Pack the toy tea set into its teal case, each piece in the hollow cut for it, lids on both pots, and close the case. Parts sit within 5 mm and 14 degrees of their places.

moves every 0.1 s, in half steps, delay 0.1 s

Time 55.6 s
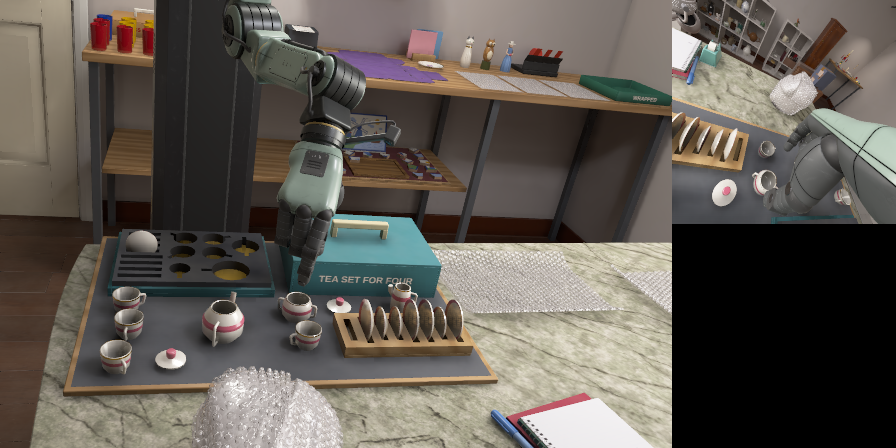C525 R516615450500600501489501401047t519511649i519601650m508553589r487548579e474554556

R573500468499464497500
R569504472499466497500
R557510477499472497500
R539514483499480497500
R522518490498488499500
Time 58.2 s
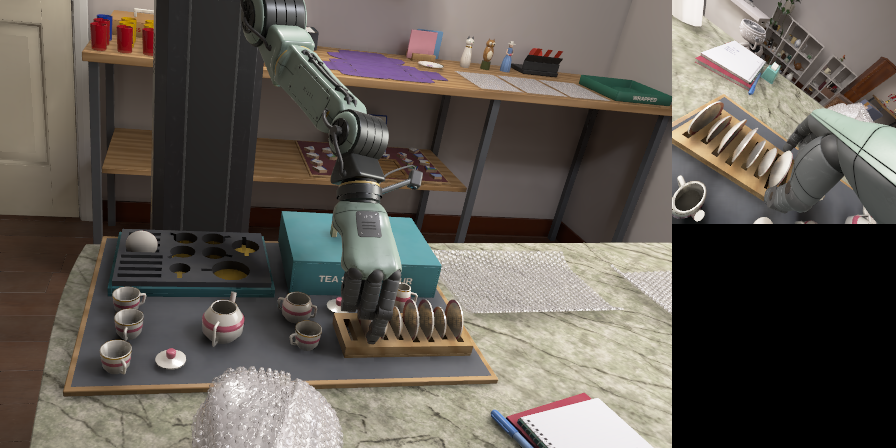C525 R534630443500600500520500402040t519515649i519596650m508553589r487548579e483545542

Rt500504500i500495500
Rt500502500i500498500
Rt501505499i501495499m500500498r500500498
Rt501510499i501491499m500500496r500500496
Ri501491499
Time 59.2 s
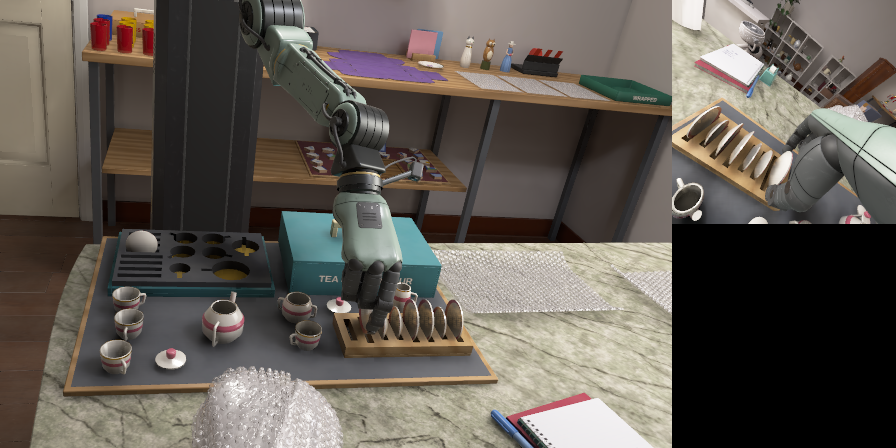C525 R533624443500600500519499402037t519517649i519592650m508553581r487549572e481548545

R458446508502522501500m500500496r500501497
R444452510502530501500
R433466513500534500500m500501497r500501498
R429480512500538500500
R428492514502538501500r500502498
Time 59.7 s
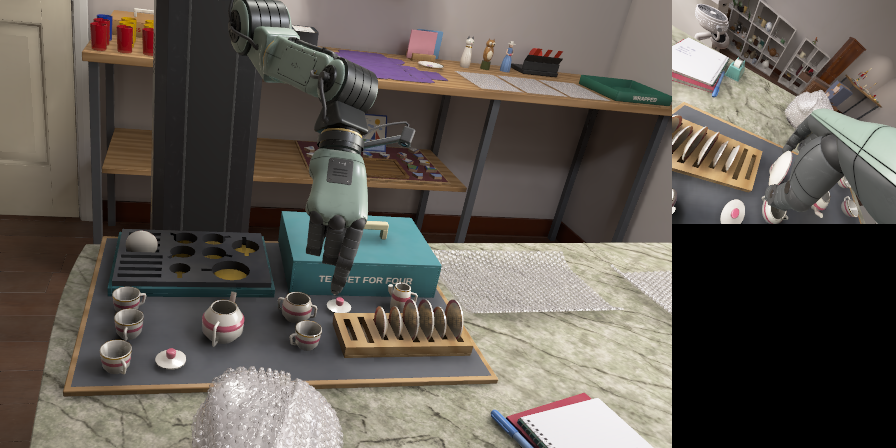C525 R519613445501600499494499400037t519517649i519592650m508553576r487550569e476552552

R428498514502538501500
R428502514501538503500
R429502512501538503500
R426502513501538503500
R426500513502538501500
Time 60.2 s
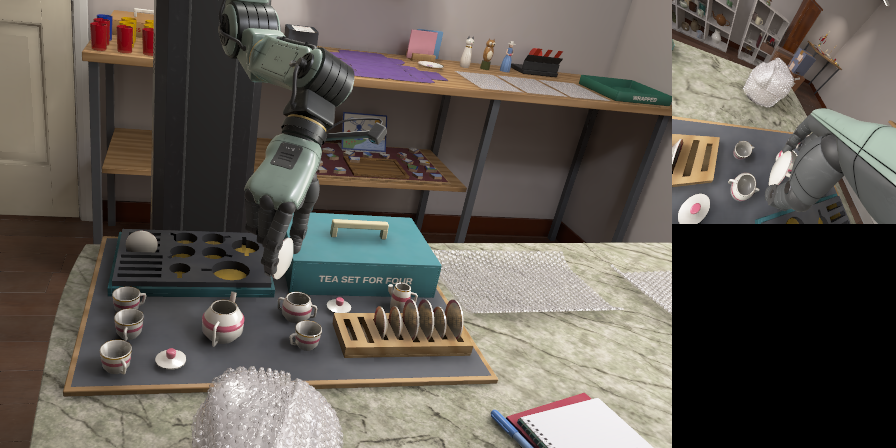C525 R499612449501600500459500409037t519517649i519592650m508554576r487552567e471555557

R428502514502538501500
R428502514501538503500
R428500514501538503500
R429500512501538503500
R429502512500538500500
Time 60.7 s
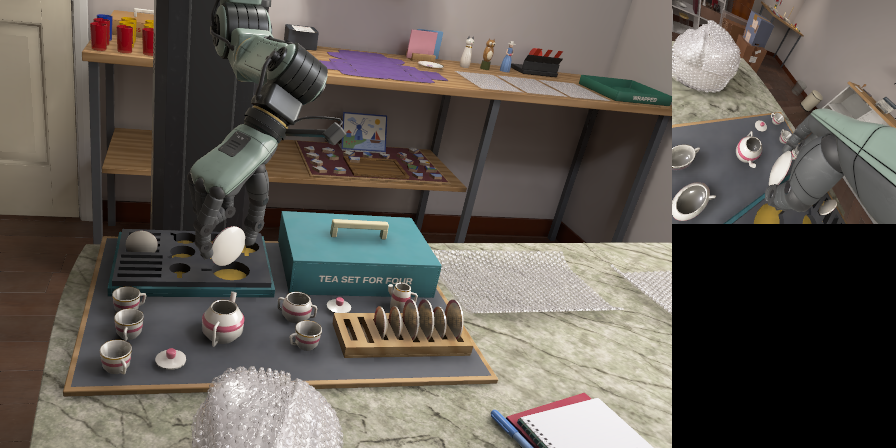C525 R477612454500600500426500433037t519517649i519592650m508554576r487552567e467557559

R428502514500538500500
R426502513501538503500
R429508512501538503500
R430520513502538501500
R436532512502534501500
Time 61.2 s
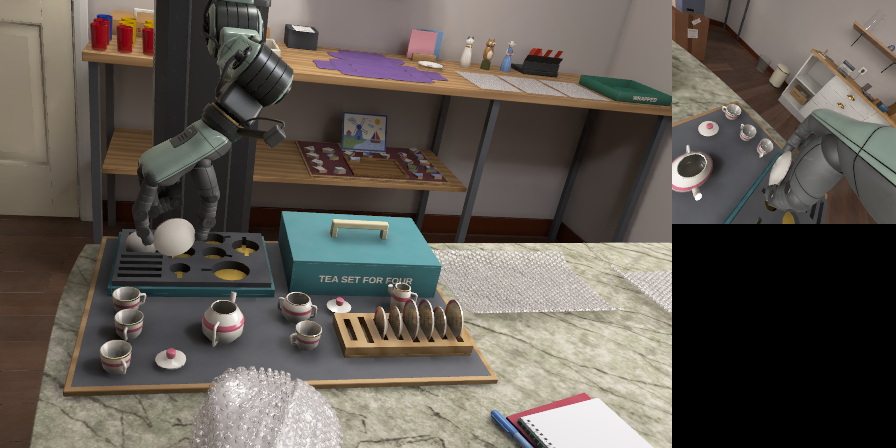C525 R456615458501600500407500464037t519517649i519592650m508554576r487552567e463556556

R444540510502528501500
R458540508499520502500
R478530506499512502500
R492518502
hold
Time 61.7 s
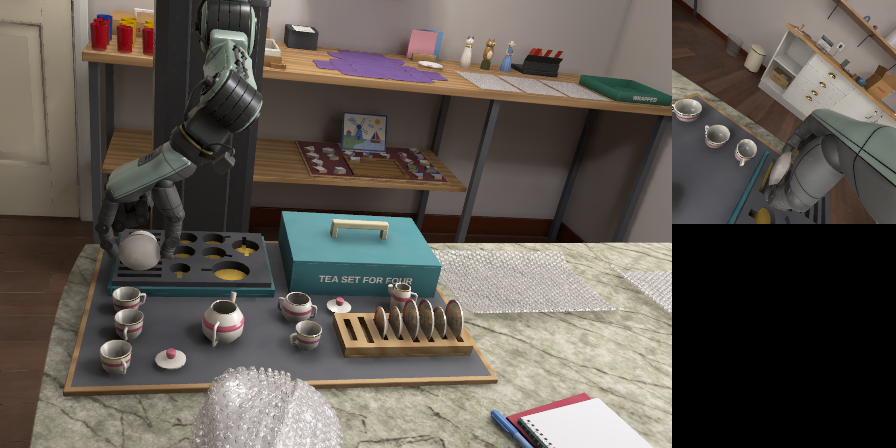C525 R447623459500600500402500480037t519517649i519592650m508554576r487552567e461555554

R500500500
hold
hold
R500502500498500499500
R502508501496500500500
R501512503
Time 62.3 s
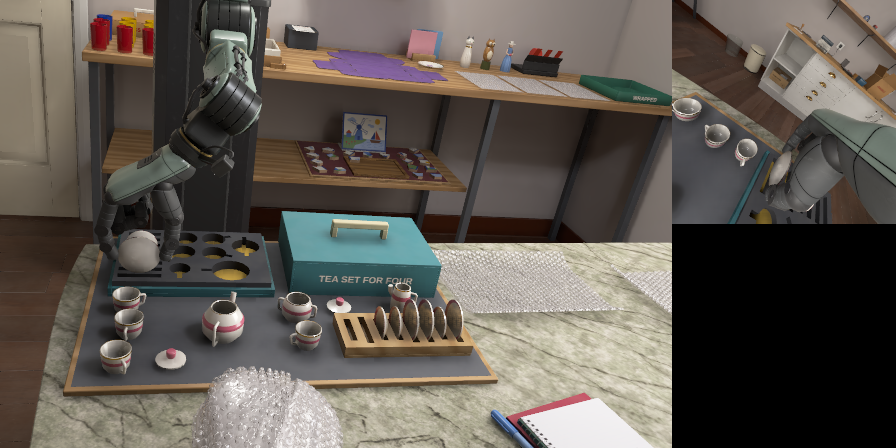C525 R447625459500600498402500480037t519517649i519592650m508554576r487552567e461556555

R500516504
R498518503
R498518503
R499512502
R500508500
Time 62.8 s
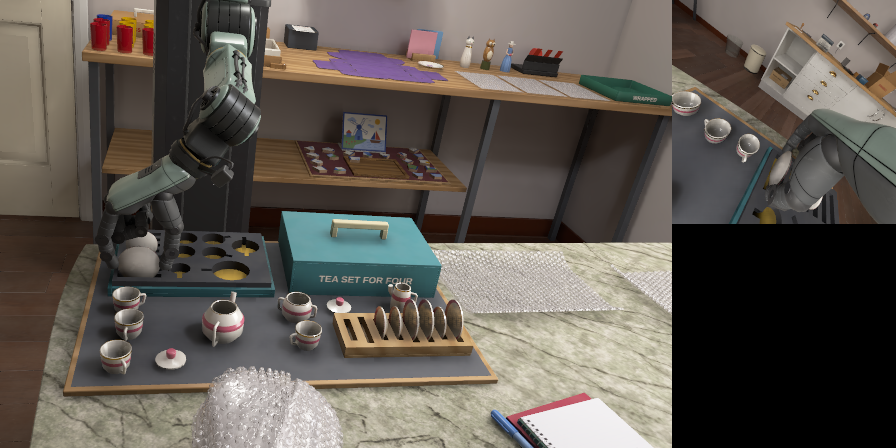C525 R447629460500600498402500480037t519517649i519592650m508554576r487552567e461556555

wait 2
Rt500508499i501492499
Rt500503500i500497500
Rt500499500i500501500
hold
Rt500499500i500501500
Rt500499500i500501500
Rt500497500i500503500
Rt500495500i500506500m500499504r500498504
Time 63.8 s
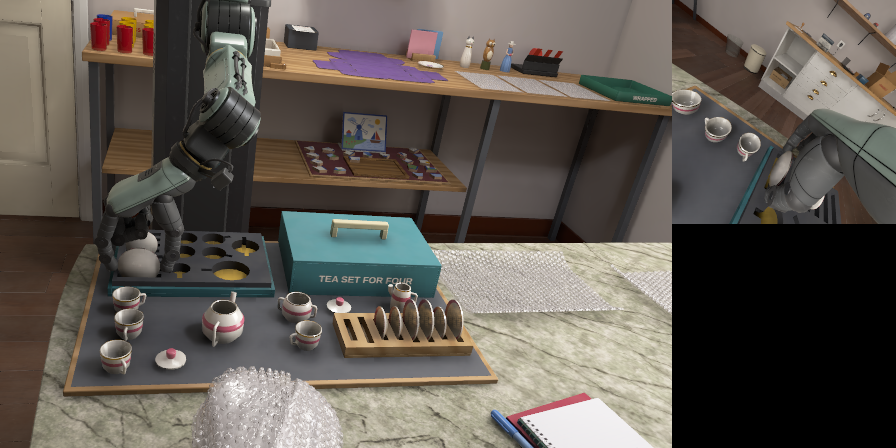C525 R447629460500600498402500480040t519515649i519595650m508554576r487552567e461556555

Rt500497500i500505500m500499508r500497507
Rt500499500m500498509r500497508
R500498500m500500507r500499507
R500492500m500500505r500500505
R502482501m500501504r500500504
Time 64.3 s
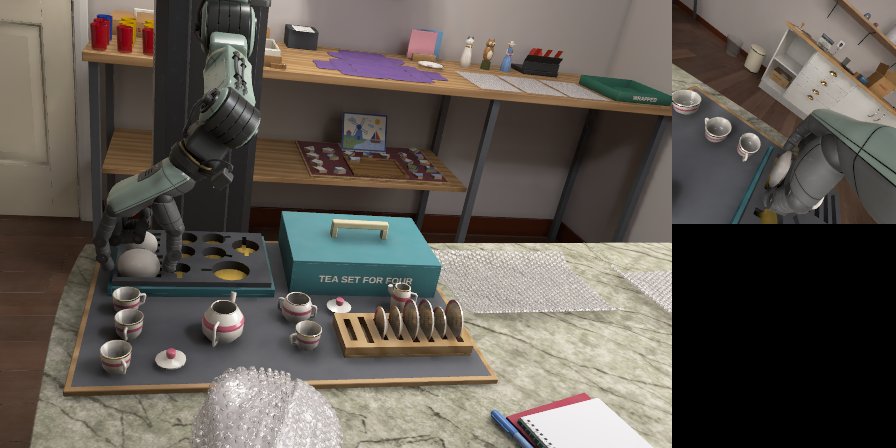C525 R447629460500600498402500480046t519511649i519600650m508552586r487548577e461556555

R502468501500498500500
R504458500500496500500
R518458497500492500500
R533464494500484500500
R552476490500476500500
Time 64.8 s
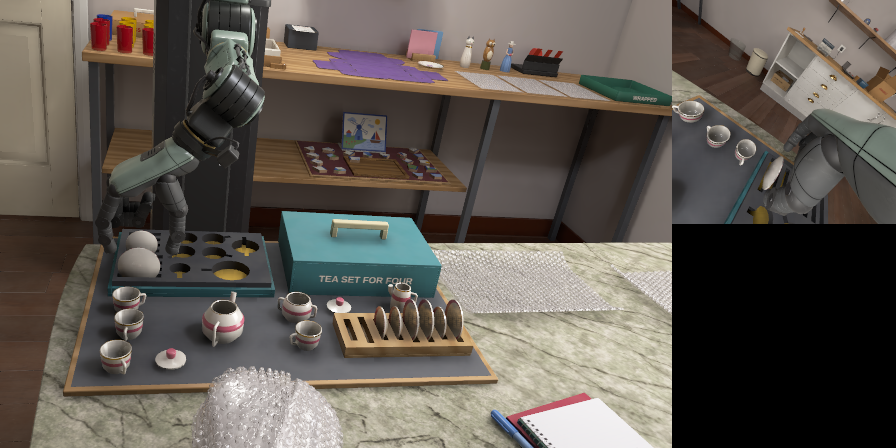C525 R449620460500600498403500476046t519512649i519600650m508553589r487548580e461557557

R564488488500470500500
R570496487500466500500
R571500488501464498500
R574502487501464498500
R574500487500464500500
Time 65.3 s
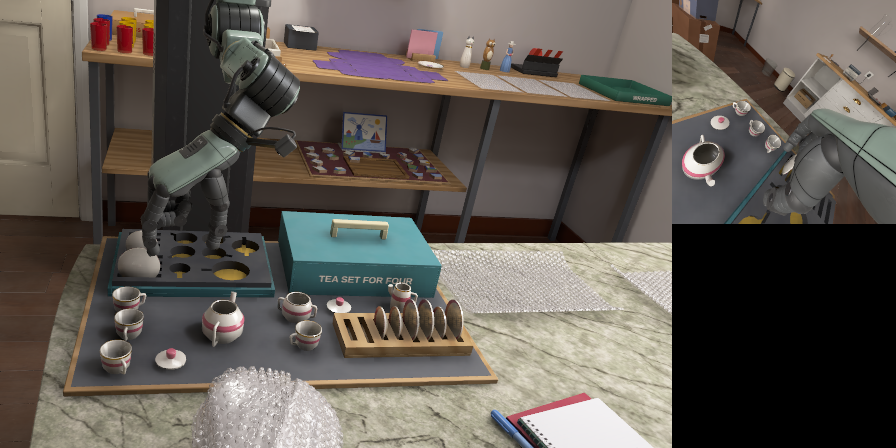C525 R466617457501600498414500449046t519512649i519600650m508553589r487548580e465557559

R574500487498464499500
R574500487499464497500
R571500488501464498500
R572498486501464498500
R572498486498464499500
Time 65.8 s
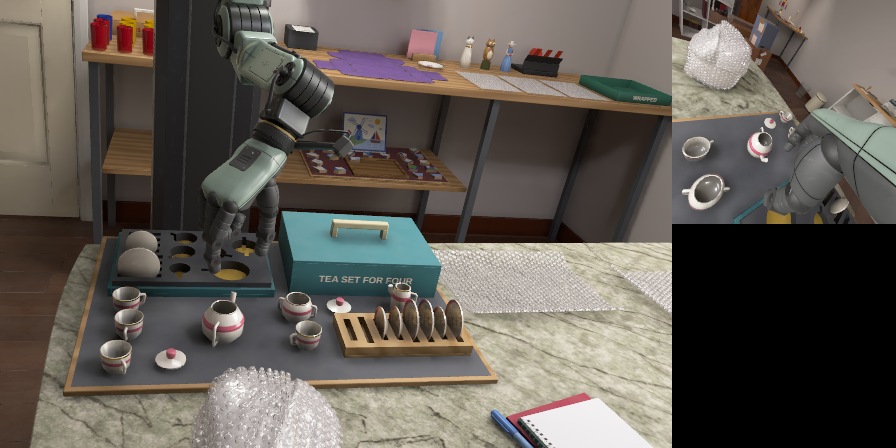C525 R489617453501600499439500420046t519512649i519600650m508553589r487548580e470556558

R574500487498464499500
R573502489501464498500
R574500487501464498500
R572498486499464497500
R571500488499466497500
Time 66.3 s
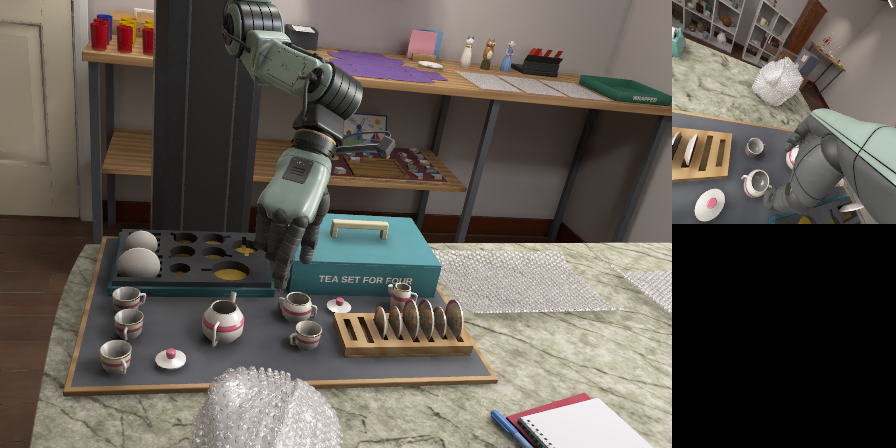C525 R508617449501600500467500405046t519512649i519600650m508553589r487548580e474554556

R572500486498466499500
R574500487500464500500
R574498487501464498500
R569500488501466498500
R559500490499470497500
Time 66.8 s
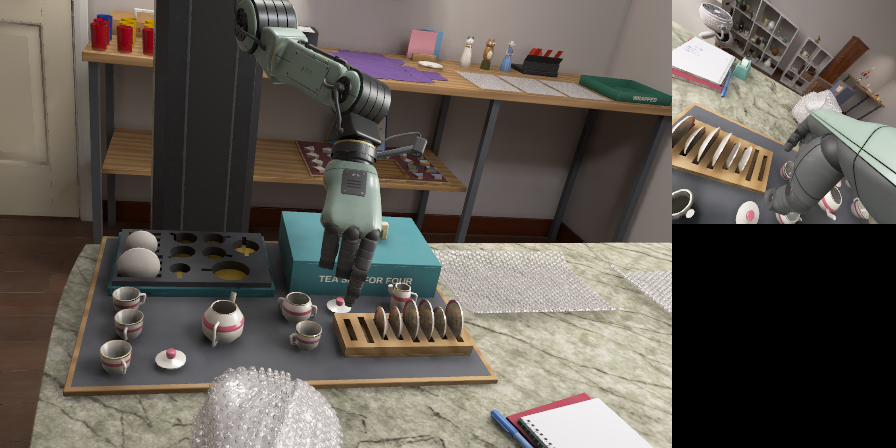C525 R528617446501600500501500400046t519512649i519600650m508553589r487548580e480550549

R546502492499476497500
R528508495500486500500
R513510498500494500500
R504506498
hold
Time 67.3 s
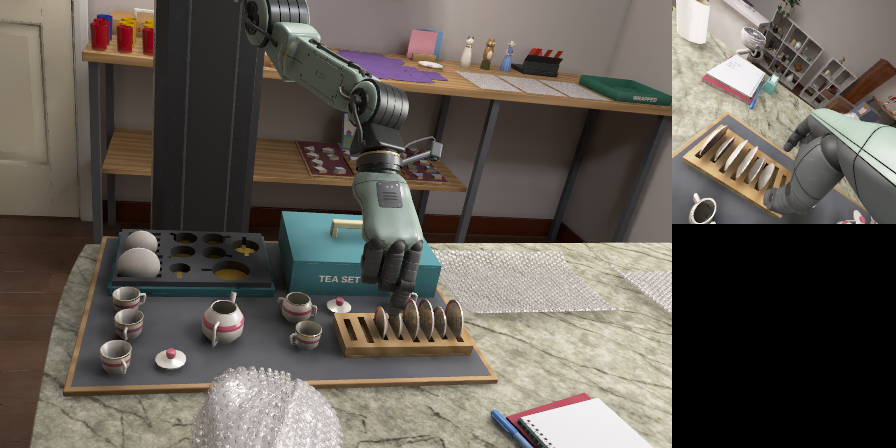C525 R540619444501600501521501402046t519512649i519600650m508553589r487548580e484546544

hold
R499500502
Rt500502500i500498500
R500502500t500505500i500495500
R500506500t500504500i500496500
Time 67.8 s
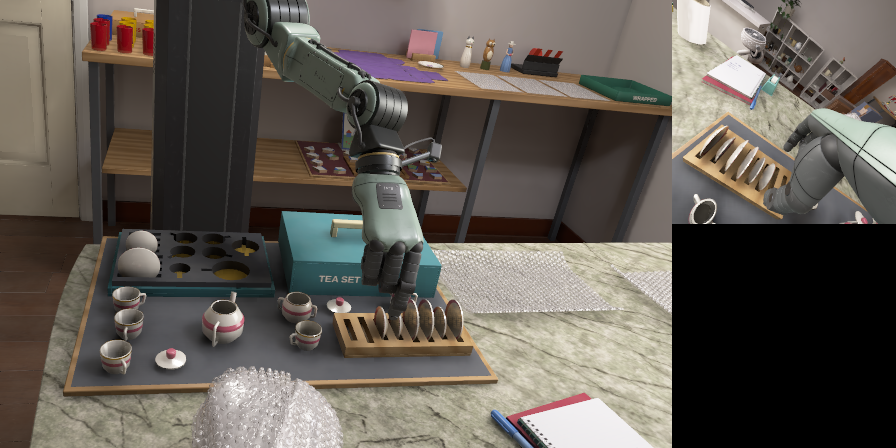C525 R540619444501600501520500402045t519512649i519600650m508553589r487548580e484546544

R500514500t500501500i500499500
R500524500i500499500
R500534500t500504500i501495500m500500499r500500499
R499540502t500501500i500499500m500499500r499500500
R499536502t500502500i500498500r499500500
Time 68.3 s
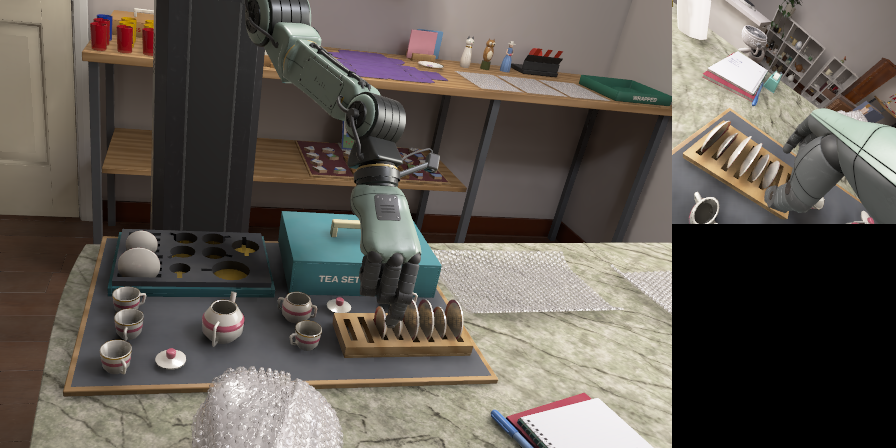C525 R540624444501600501520501402039t519516649i519595650m508553589r487548580e485545543

R500526500i500502500m500500501r500500501
R500514500498500499500
hold
hold
hold
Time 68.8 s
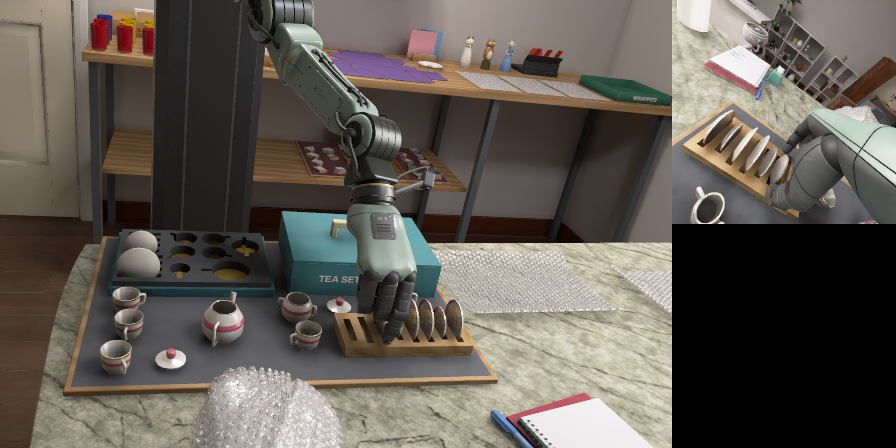C525 R540630444501600500520500402037t519517649i520595650m508552590r486548580e486544541

Rt500503500i500497500
Rt500505500i500495500
hold
Rt500504500i500495500
Rt500504500i500495500
Rt500504500i500495500
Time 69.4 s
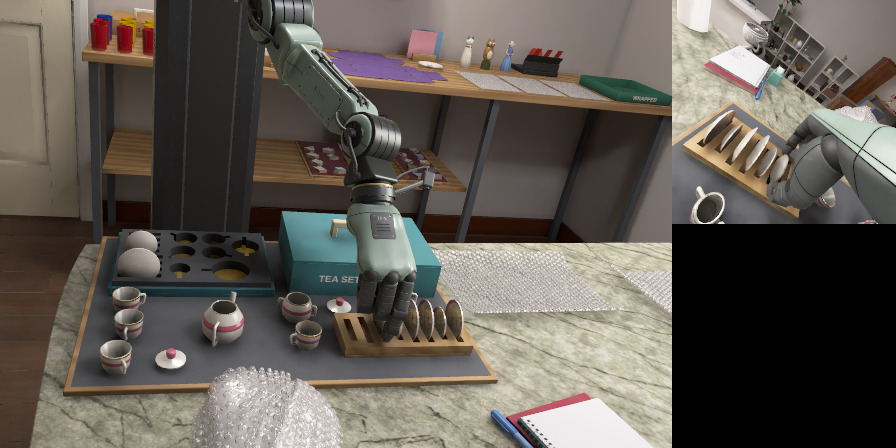C525 R540630444501600500520500402030t519522649i520590650m508552590r487548580e486544541

Rt500501500i500498500r500500499
Rt501505499i501495499m500500498r500500498
Rt501509498i501491498m500499496r500500496
Rt501510498
R500494500t501511498i501490498m500500496r500500496
R500484500i501490499m500500496r500500497
R497472501500502500500m500500496r500500497
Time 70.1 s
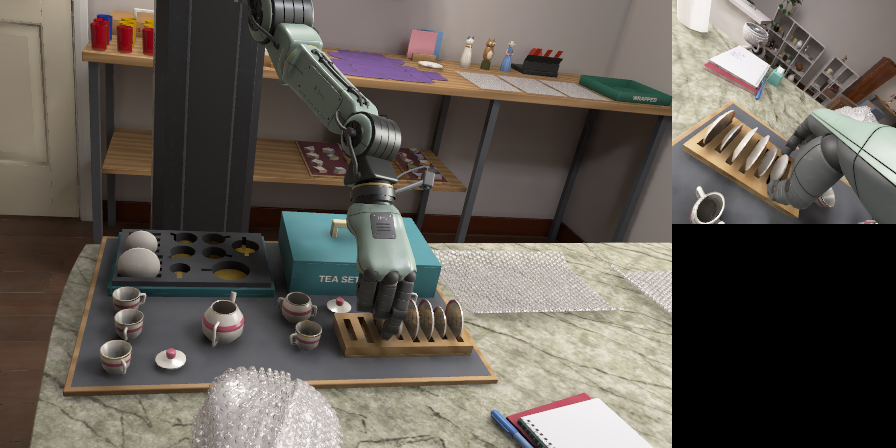C525 R540630444501600500520500402027t519524648i520587650m508552586r487548576e486544542

R489458503500504500500m500500496r500501497
R474448508500510500500
R458448517500520500500m500500496r500501497
R442452525502528501500
R428464530502534501500m500501497r500501497
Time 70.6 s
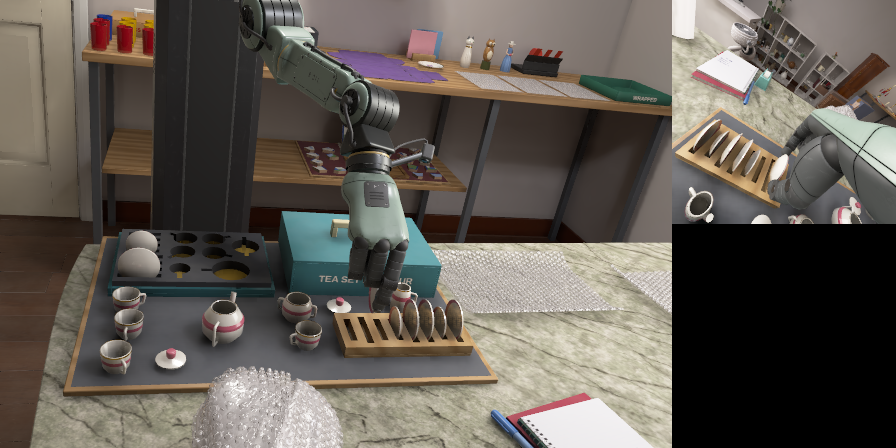C525 R534618446502600500512499401027t520524648i519588650m508552580r486550571e481550549

R422478532502536501500
R419492532501536503500
R419500532501538503500t500509499m500501499r500501499
R419502532502538501500
R419502532501538503500
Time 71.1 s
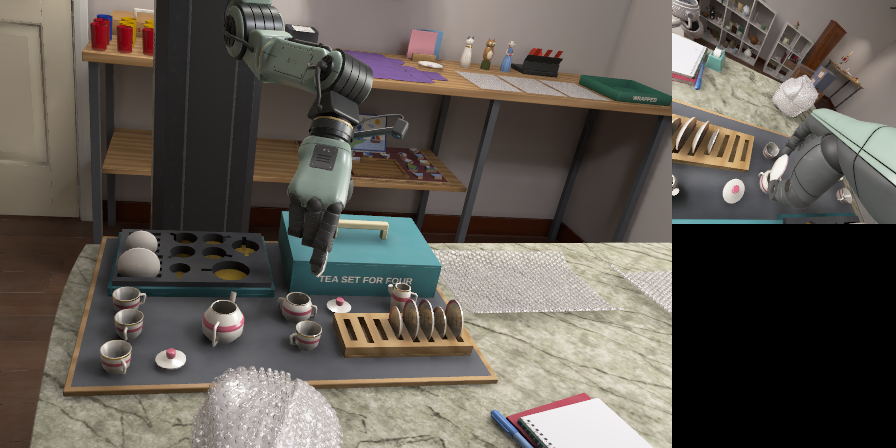C525 R511613456502600500474500403027t519524648i520587650m508554576r486551568e471557563

R419502532501538503500
R418500531501538503500
R419500530501538503500
R419502532502538501500
R419502532502538501500
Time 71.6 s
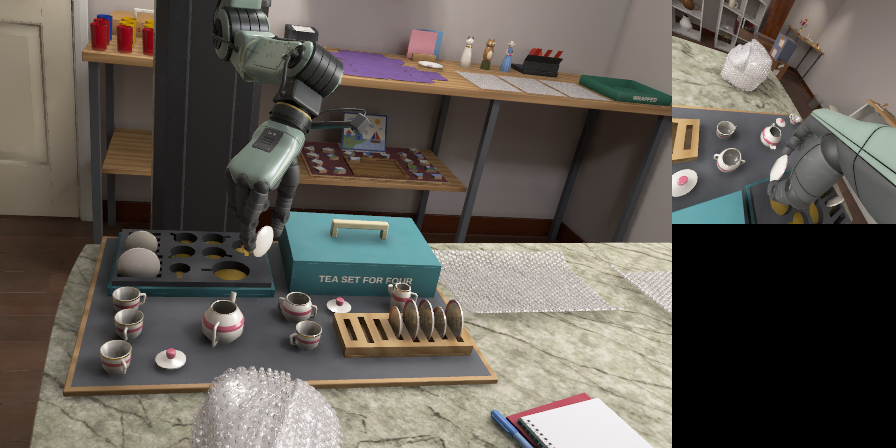C525 R488612465501600499442500419028t519524649i520587650m508554576r486551568e465560571

R419502532501538503500
R419502532501538503500
R420500531501536503500
R419502532502536501500
R418502531502538501500
